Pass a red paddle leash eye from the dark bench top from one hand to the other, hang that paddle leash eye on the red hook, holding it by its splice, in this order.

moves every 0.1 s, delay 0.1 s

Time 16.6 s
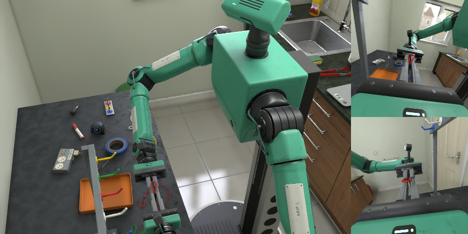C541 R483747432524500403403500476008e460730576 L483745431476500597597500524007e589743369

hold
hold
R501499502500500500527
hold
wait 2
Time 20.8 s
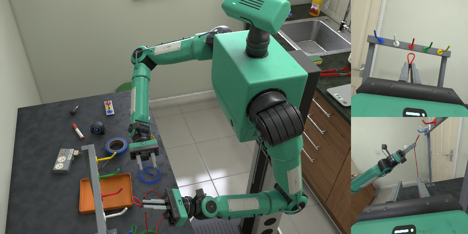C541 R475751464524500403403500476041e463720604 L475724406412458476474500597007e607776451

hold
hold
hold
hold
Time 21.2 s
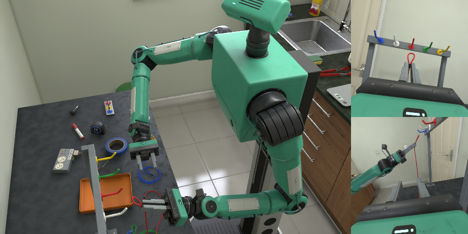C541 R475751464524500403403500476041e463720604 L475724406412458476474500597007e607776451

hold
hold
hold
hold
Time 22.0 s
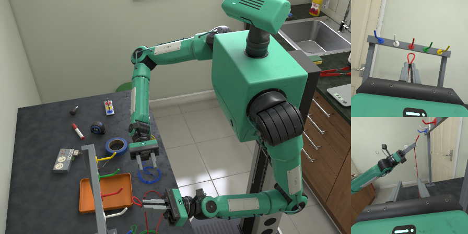C541 R475751464524500403403500476041e463720604 L475724406412458476474500597007e607776451

hold
hold
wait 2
L501498500
L501493500
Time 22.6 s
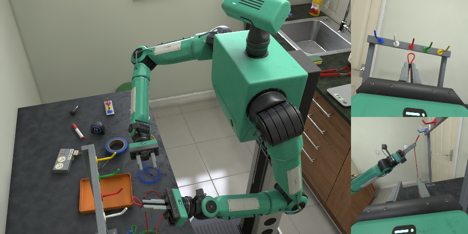C541 R475751464524500403403500476041e463720604 L475724406412458476474500597007e607776451

L500486500
L500480501
L500477501
L499476500
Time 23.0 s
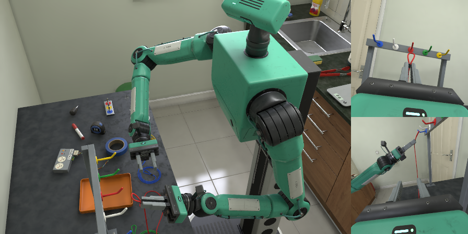C541 R475751464524500403403500476041e463720604 L475718407412458476474500597007e607775439

L497476499500500501500
L494479499e487498468
L492482498e484498472
L489488498e483499478
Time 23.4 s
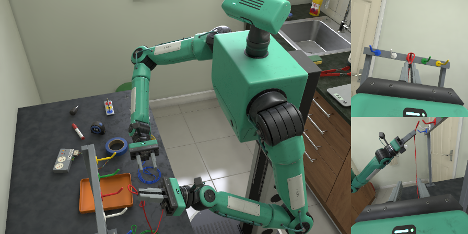C541 R475751464524500403403500476041e463720604 L473709406412458476474499597007e604774427

L488495497e483501485
L488501497e485502495
L489505498e488503502
L490507498e490504507
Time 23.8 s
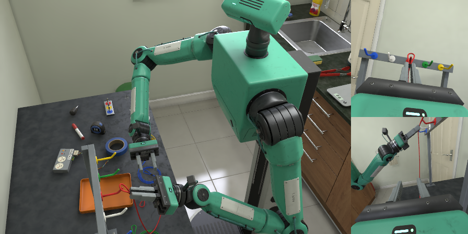C541 R475751464524501403403500476041e463720604 L467707404413458476474499597007e597775421

L491509498
L491508498
L491507497
L492505497
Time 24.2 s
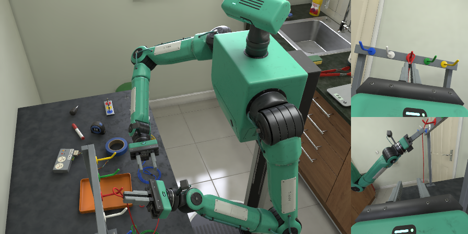C541 R475751464524500403403500476041e463720604 L462711403413458476474499597007e593776425

L494504498
L497501499
hold
hold
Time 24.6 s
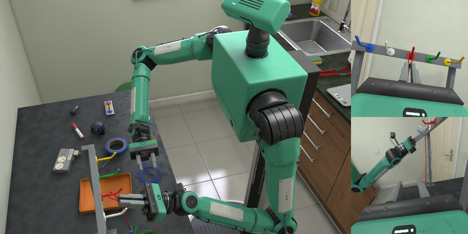C541 R475751464524500403403500476041e463720604 L459712402413458476474499597007e591777426

hold
hold
hold
hold
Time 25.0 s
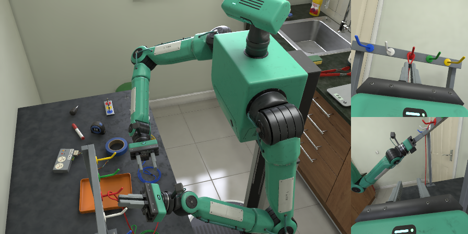C541 R475751464524500403403500476041e463720604 L459712402412458476474499597007e591777426

hold
hold
hold
hold
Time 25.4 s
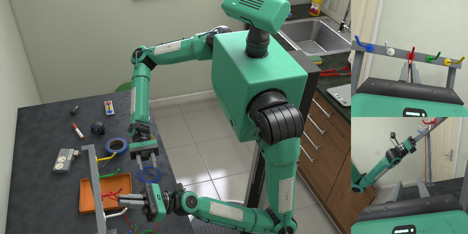C541 R475751464524500403403500476041e463720604 L459712402412458476474499597007e591777426

hold
L501499501500500500528
hold
hold
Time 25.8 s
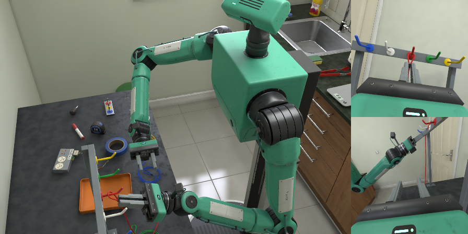C541 R475751464524500403403500476041e463720604 L459712402412458476474499597012e591777426

hold
L502499500500500500505
hold
L504500501
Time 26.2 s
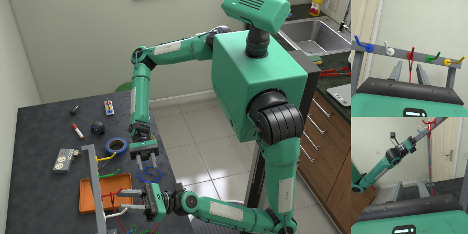C541 R475751464524500403403500476041e463720604 L459712403412458476474499597040e591777425

L508500502
L515501504
L523503506
L530504508
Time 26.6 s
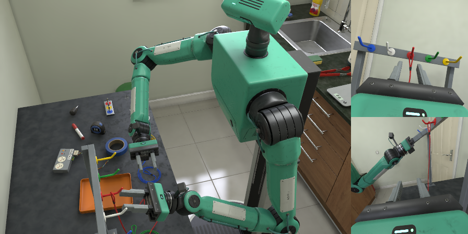C541 R475751464524500403403500476041e463720604 L462713403412458476474499597040e595777427

L534505509
L534506509
L530505508
L523504506
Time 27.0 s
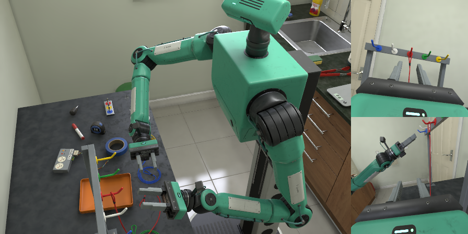C541 R476751464524500403403500476041e463720604 L478716407412458476474499597040e612774442

L516503504
L510502502
L505500501
hold
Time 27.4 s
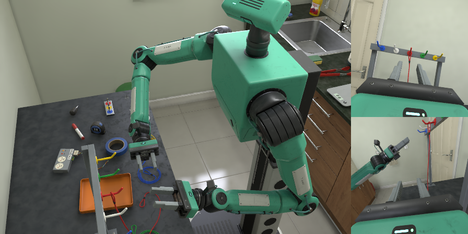C541 R475751464524500403403500476041e463720604 L483717409412458476474499597040e616773449

hold
hold
hold
hold
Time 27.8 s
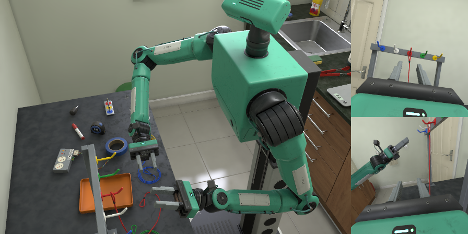C541 R475751464524500403403500476041e463720604 L483717409412458476474499597040e615773449

hold
hold
hold
hold
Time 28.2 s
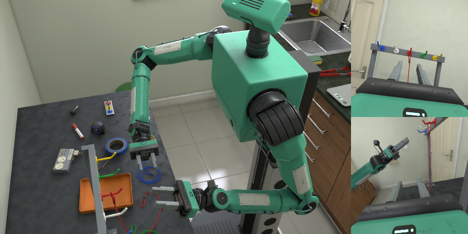C541 R475751464524500403403500476041e463720604 L483717409412458476474499597040e615773449

hold
hold
hold
hold
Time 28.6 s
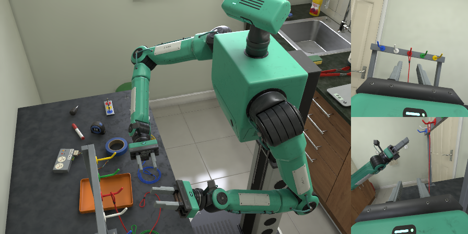C541 R475751464524500403403500476041e463720604 L483717409412458476474499597040e615773449

hold
hold
hold
hold
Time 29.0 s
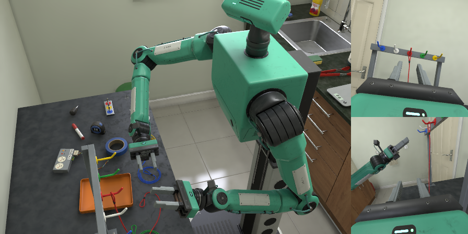C541 R475751464524500403403500476041e463720604 L483717409412458476474499597040e615773449

done
